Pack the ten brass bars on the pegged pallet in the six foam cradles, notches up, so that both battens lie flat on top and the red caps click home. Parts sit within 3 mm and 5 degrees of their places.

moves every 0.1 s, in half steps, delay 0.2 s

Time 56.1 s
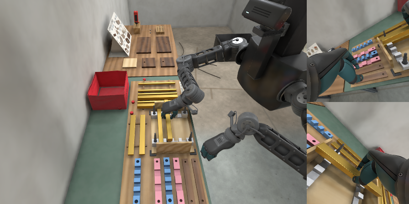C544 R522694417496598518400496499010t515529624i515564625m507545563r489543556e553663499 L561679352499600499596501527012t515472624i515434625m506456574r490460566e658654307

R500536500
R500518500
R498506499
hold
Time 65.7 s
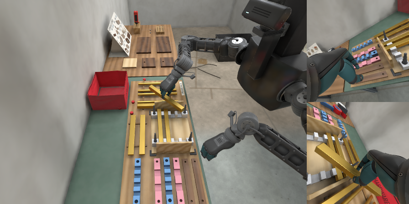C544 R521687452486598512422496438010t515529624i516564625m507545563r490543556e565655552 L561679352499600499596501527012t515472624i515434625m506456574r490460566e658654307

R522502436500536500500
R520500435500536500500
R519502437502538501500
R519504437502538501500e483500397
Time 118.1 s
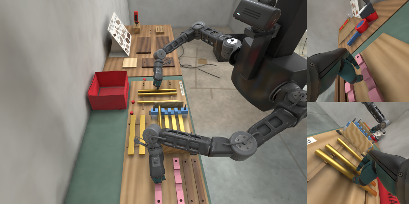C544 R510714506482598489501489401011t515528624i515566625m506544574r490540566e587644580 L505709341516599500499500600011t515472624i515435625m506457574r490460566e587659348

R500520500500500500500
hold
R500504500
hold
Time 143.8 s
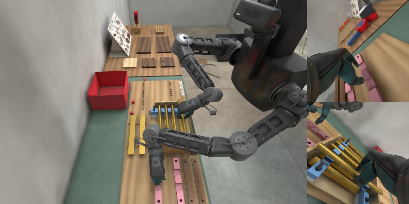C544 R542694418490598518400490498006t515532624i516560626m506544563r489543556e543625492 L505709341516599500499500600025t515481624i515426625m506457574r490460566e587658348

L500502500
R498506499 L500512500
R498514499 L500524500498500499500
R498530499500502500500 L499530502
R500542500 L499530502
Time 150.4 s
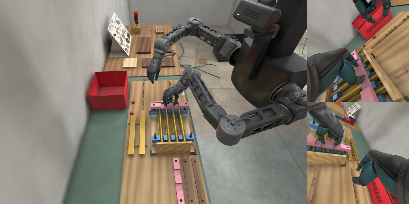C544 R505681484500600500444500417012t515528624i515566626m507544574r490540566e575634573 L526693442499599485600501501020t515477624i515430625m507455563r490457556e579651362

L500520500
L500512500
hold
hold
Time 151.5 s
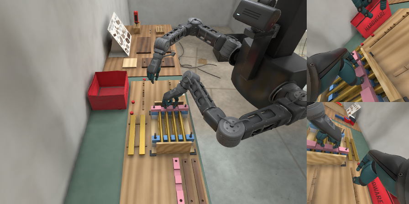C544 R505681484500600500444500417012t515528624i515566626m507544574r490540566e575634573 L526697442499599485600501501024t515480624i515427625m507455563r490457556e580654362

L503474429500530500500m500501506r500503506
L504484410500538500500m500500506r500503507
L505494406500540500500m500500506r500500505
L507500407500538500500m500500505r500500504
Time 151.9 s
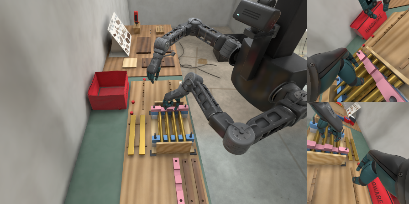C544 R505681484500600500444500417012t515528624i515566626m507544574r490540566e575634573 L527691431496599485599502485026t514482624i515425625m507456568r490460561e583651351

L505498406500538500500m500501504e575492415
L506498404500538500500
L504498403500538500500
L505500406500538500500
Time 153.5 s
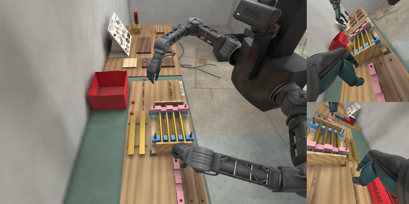C544 R505681484500600500444500417012t515528624i515566626m507544574r490540566e575634573 L530691349483598497525501403026t514482624i515425625m507457574r490460566e629650311

L502582484498528499500
L500564494498516499500
L500536500e492506504
L500514500
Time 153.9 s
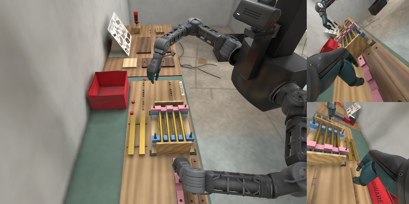C544 R505681484500600500444500417012t515528624i515566626m507544574r490540566e575634573 L530706342483598501502501400026t514482624i515425625m507457574r490460566e625656314

hold
L500502500
hold
hold
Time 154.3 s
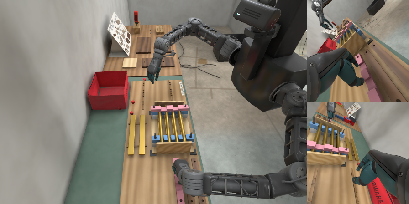C544 R505681483500600500444500417012t515528624i515566626m507544574r490540566e575634573 L530709342482598500502500400026t514482624i515425625m507457574r490460566e624657314

hold
L500512500
L498524499500502500500
L498530499
L500530500
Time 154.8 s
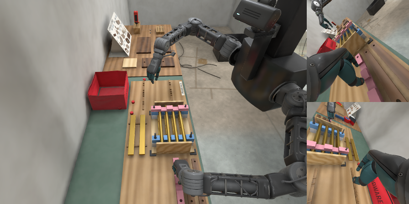C544 R505681483500600500444500417012t515528624i515566626m507544574r490540566e575634573 L530710342482598500502500400026t514482624i515425625m507457574r490460566e624657314

L500526500
L500520500
L500510500
hold
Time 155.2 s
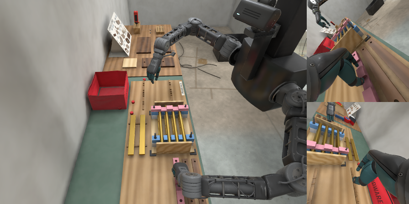C544 R505681484500600500444500417012t515528624i515566626m507544574r490540566e575634573 L530716342482598500501500400026t514482624i515425625m507457574r490460566e623660315

hold
Lt500495500i500505500
hold
Li500505500
Lt500496500i500506500
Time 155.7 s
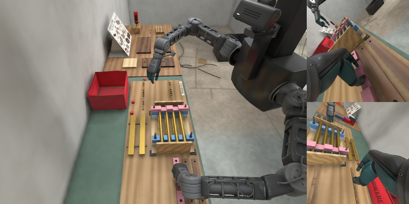C544 R505681484500600500444500417012t515528624i515566626m507544574r490540566e575634573 L530718342482598500501500400025t515481624i515425625m507457574r490460566e623660315

Lt501497499i501504499
Lt501493499i501508498m500500498r500499498
Lt501489498i502511497m500500497r500500497
Lm500500497
Lt501488498i501511498m500500497r500500497
Lm500500497r500500497
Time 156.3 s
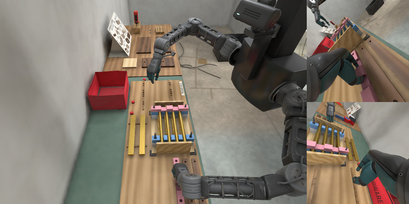C544 R505681484500600500444500417012t515528624i515566626m507544574r490540566e575634573 L530718342482598500501500400019t515478624i515430625m507457572r490460564e623660315

Lm500500497
L500498500m500500497r500500497
L500486500
L500470500m500500497r500499497
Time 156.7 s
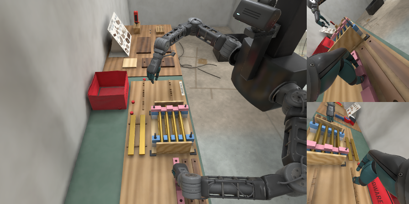C544 R505681484500600500444500417012t515528624i515566626m507544574r490540566e575634573 L530718342482598500501500400019t515477624i515430625m507457569r490460560e623660315

L500448500500498500500
L499434502500492500500e508472490
L499436504500480500500m500499498r500499499
L499444508500468500500
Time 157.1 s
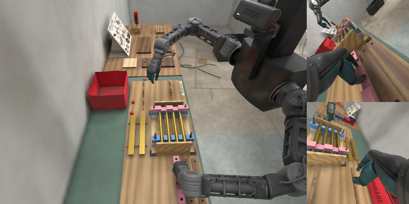C544 R505681484500600500444500417012t515528624i515566626m507544574r490540566e575634573 L530712342482598500502500400019t515477624i515430625m507457565r490459557e624658314

L501452513500464500500
L499454519500462500500m500499499r500499499
L497456525502462501500
L498458529502462501500
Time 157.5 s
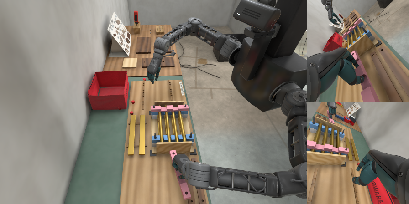C544 R505681484500600500444500417012t515528624i515566626m507544574r490540566e575634573 L530699344483598496522500402019t515477624i515430625m507456563r490458556e629653311

L497464535500462500500
L495470541500462500500
L496476544502462501500
L496480545502462501500e501482498
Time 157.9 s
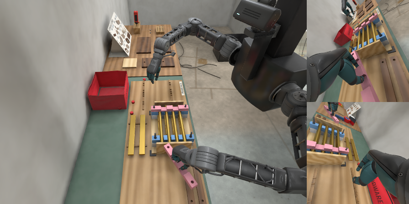C544 R505681484500600500444500417012t515528624i515566626m507544574r490540566e575634573 L530691349484598492546501411020t515477624i515430625m507455563r490457556e633650310

L497486548500462500500
L496490552500462500500
L496494552500462500500
L496496552500462500500
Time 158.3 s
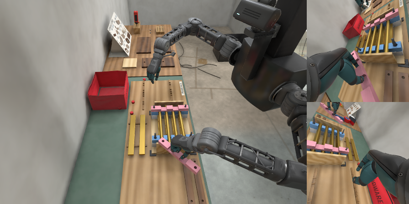C544 R505681484500600500444500417012t515528624i515566626m507544574r490540566e575634573 L529686359487598488571501430020t515477624i515430625m507455563r490457556e632647310

L496494552500462500500
L496496552500462500500
L496498550500462500500
L496498550500462500500
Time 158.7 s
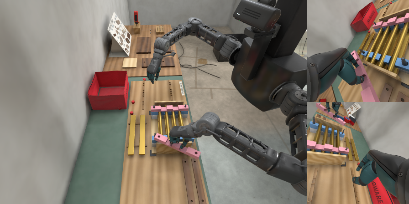C544 R505681484500600500444500417012t515528624i515566626m507544574r490540566e575634573 L529685369490598485587501450020t515477624i515430625m507455563r490457556e626646312

L496498552500462500500t500489498
L494498551500462500500
L494502551500466500500e441490538
L497506548500470500500e448492536
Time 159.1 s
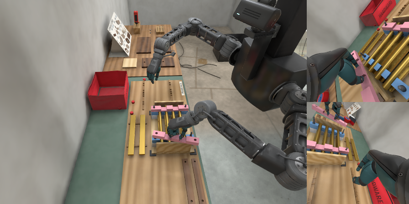C544 R505681484500600500444500417012t515528624i515566626m507544574r490540566e575634573 L528684381495598483598501480020t515477624i515430625m507455563r490457556e615646317

L497508535500482500500
L499510519500494500500
L500506506
L501502503
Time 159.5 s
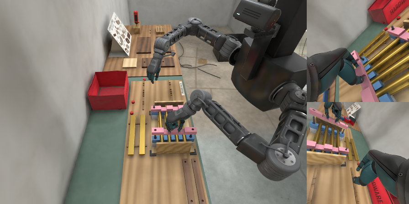C544 R505681484500600500444500417012t515528624i515566626m507544574r490540566e575634573 L527685391499599483600501501020t514477624i515430625m507455563r490457556e605645324

L499500502500500500500
hold
L500500500
L501506498
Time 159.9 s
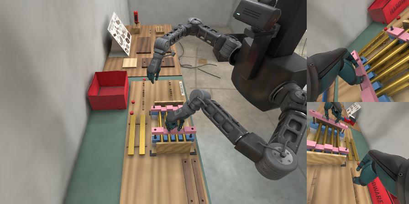C544 R505681484500600500444500417012t515528624i515566626m507544574r490540566e575634573 L527686392499599483600501501020t514477624i515430625m507455563r490457556e604645325

L500516500
L500532500503500499500
L500542500
L501542498503500499500
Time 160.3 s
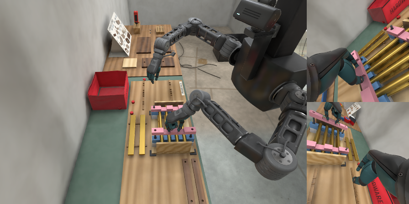C544 R505681484500600500444500417012t515528624i515566626m507544574r490540566e575634573 L527688392499599483600501501020t514477624i515430625m507455563r490457556e604646325

L500534500
L500526500502500501500
L500518500
L500510500
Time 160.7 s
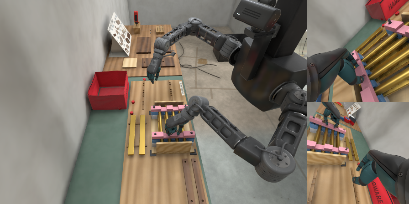C544 R505681484500600500444500417012t515528624i515566626m507544574r490540566e575634573 L527696392500599484600500501020t514477624i515430625m507455563r490457556e605650325

hold
hold
R483498500500510500500t500491500i500509500 Lt500494499i501506499
R462498499500520500500 L500500500t500499500i500499500
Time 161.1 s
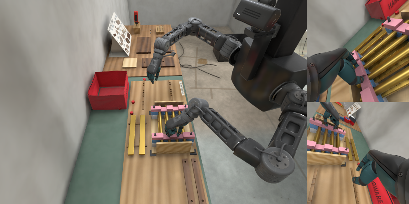C544 R505681483500600500444500417012t515528624i515566626m507544574r490540566e575634573 L527698392499599485600501501020t514477624i515430625m507455563r490457556e605652325

R446496497500526500500t500493500 L500498500t500502500i500498500
R439496496500530500500 L500496500t500504500i500496500
R435494497500534500500 L500486500t500504500i500496500
R435494497500534500500 L501472498m500500501r500500501
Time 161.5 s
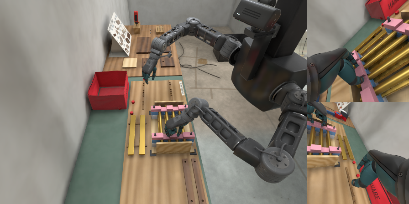C544 R496680483500600500432500427024t515520624i515574626m507544574r490540566e572633570 L527698392500599485600501501022t514479624i515428625m507455563r490457556e605652325

R435494497502534501500e468480465 L505448493508500501500m500501505r500502505e513476488
R435496497501534503500e469478463 L509430488517500500500t501500500m500501506r500501505
R434496494499534502500 L520426475521500501500t501500500m500500506r500501505
R435500497500534500500 L528440470519500501500m499500506r500501506
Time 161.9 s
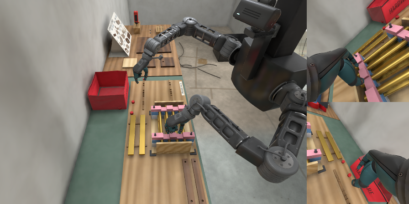C544 R484680483501600501417501444025t515519624i515575626m507544574r490540566e564629563 L528692392499599487600501501027t514482624i515425625m507455564r490458557e606649323

R437502498500532500500 L524468477511500500500m499501505
R441506497501526503500 L512496490m500501504
R458508499501516503500
R478508500 L500504500m500500501r500500501
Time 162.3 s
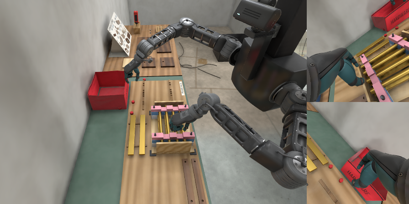C544 R468680482501600500405501469025t515519624i515575626m507544574r490540566e557627554 L533680387499600500600501501026t515482624i515424625m506456573r490460565e615646317

R494508500
hold
hold
hold
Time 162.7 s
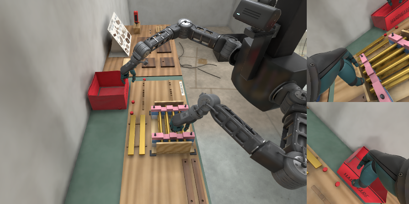C544 R464681482501600501404501473025t515519624i515575626m507544574r490540566e554627550 L533680387499600500600501501026t515482624i515424625m506457574r490460566e615646317

B500500501
B498501510
B493502527
B489502545
B487504556
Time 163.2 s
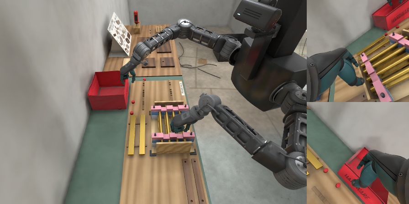C544 R464681481500600501404500472025t515519624i515575626m507544574r490540566e554627549 L533680386499600500600501502026t515482624i515424625m506457574r490460566e617646316

B486505560
B487505555
B490505544
B495503527
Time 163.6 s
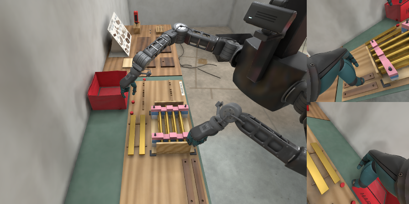C544 R468681447500600501411501455025t515519624i515575626m507544574r490540566e545627533 L553680366499600499598501520026t515482624i515424625m506457574r490460566e643646313

hold
hold
hold
hold
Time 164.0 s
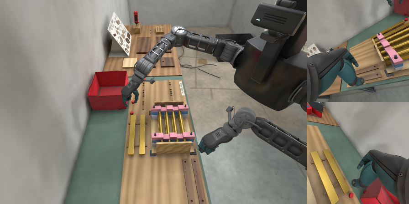C544 R471681435500600501414501450025t515519624i515575626m507544574r490540566e541627523 L561680360499600499596501527026t515482624i515424625m506457574r490460566e659646313

hold
hold
hold
hold
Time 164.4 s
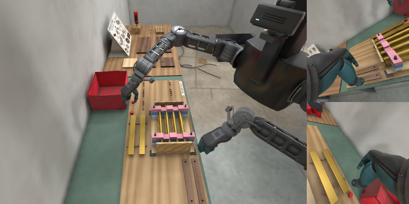C544 R470681435500600501414501450025t515519624i515575626m507544574r490540566e541627523 L561680360499600499596501526026t515482624i515424625m506457574r490460566e658646313

hold
R500514487502508501500
R499530474506516502500
R500544460507524503500
R501552453509528504500
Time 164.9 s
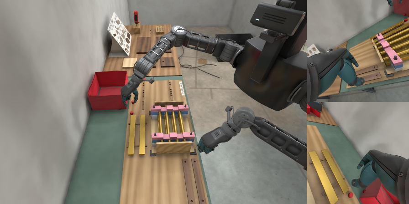C544 R470682434500600501412501452025t515519624i515575626m507544574r490540566e541627522 L561680360499600499596501526026t515482624i515424625m506457574r490460566e658646313

R501558451512530502500
R500558449511532504500
R502558449509532504500e495514406
R501558451509530504500e501516402
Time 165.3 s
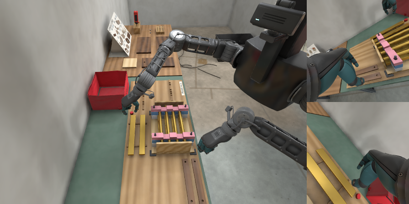C544 R470693425500600509405502470025t515519624i515575626m507544574r490540566e537629508 L561680360499600499596501526026t515482624i515424625m506457574r490460566e658646313

R500558455509528504500
R500556461507524503500
R501542475506516502500
R500524489
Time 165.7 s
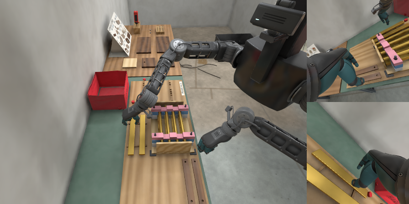C544 R470704416500599515401502490025t515519624i515575626m507544574r490540566e537633487 L561680360499600499596501526026t515482624i515424625m506457574r490460566e658646313

hold
R499502502
hold
hold
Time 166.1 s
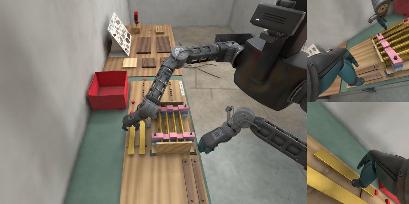C544 R470712412501598519400501500025t515519624i515575626m507544574r490540566e538638479 L561680360499600499596501526026t515482624i515424625m506457574r490460566e658646313

R500512500
R500526500
R500532500500498500500
R501532498
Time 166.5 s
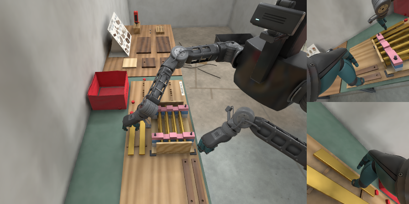C544 R470712412501598518400501500025t515519624i515575626m507544574r490540566e538638479 L561680360499600499596501526026t515482624i515424625m506457574r490460566e658646313

R500528500
R500520500
R500510500
hold
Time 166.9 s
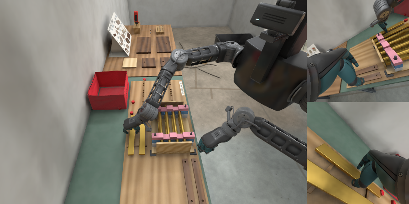C544 R470719412501598519400501499025t515519624i515575626m507544574r490540566e538642478 L561680360499600499596501526026t515482624i515424625m506457574r490460566e658646313

hold
Rt500506500i500493500
hold
Ri500493500
Rt500504500i500493500
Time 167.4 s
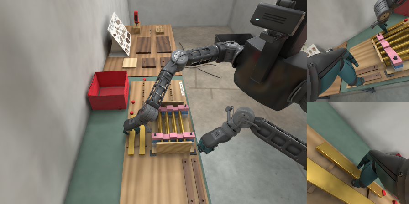C544 R470721412500598519400501499025t515519624i515575626m507544574r490540566e538643478 L561680360499600499596501526026t515482624i515424625m506457574r490460566e658646313

Rt500502500i500495499
Rt501506499i501492498m500500498r500500499
Rt501511497i502488496m500500497r500500497
Rt501512497m500500497
Rt501513497i502487497m500500497r500500497
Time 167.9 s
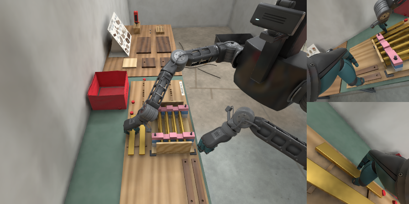C544 R470721412500598519400501499016t515524625i515567626m507544574r490540565e538643478 L561680360499600499596501526026t515482624i515424625m506457574r490460566e658646313

R500500500m500500497r500500497
Rm500500497
Rm500500497r500500497
hold
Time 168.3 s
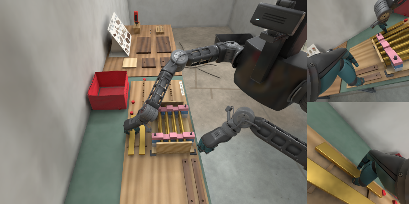C544 R470721412500598519400501499016t515525624i515567626m507544570r490540561e538643478 L561680360499600499596501526026t515482624i515424625m506457574r490460566e658646313

R500498500m500500497r500501497
R500486500
R500468500m500500497r500501498
R500436500e498460510
R504410500m500501498r500501499
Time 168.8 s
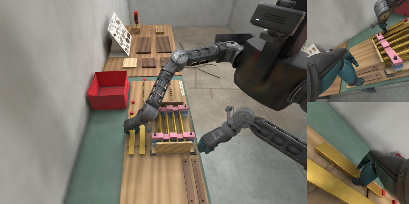C544 R470720412501598519400501499016t515525624i515567626m507544566r490541558e538642478 L561680360499600499596501526026t515482624i515424625m506457574r490460566e658646313

R518396503
R537400505
R564418507m500500499r500501499e500448539
R586440511e503450544
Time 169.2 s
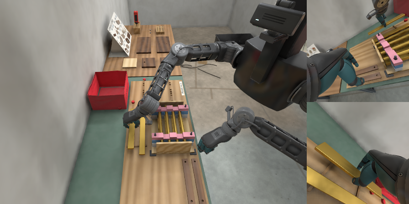C544 R472703412500598518400500499016t515525624i515567626m507545564r490542557e538633483 L561680360499600499596501526026t515482624i515424625m506457574r490460566e658646313

R599464514e503460542
R606482514e504472536
R608496513e503482527
R606506512e502488518
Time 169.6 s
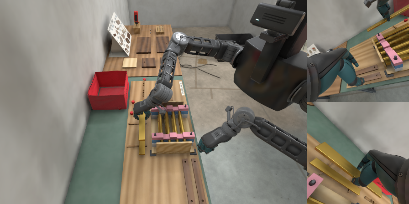C544 R489689414500598518400500499016t515525624i515567626m507545563r490543556e538622492 L561680360499600499596501526026t515482624i515424625m506457574r490460566e658646313

R598520513e500496511
R581532511e499504502
R548530508
R519522501
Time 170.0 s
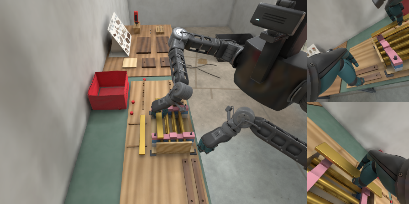C544 R509689416500598518400500499016t515525624i515567626m507545563r490543556e539619497 L561680360499600499596501526026t515482624i515424625m506457574r490460566e658646313

R504510500
hold
hold
hold
